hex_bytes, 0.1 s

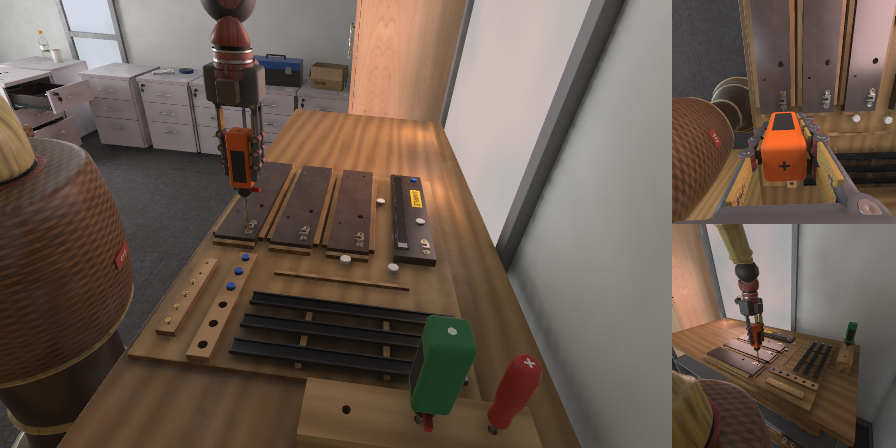R -160 299 632, 0 100 -1, 100 0 -10, 41. Base. Camera 487, 3 55 83, 100 -6 0

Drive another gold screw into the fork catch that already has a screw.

800800805800800800D86800800800
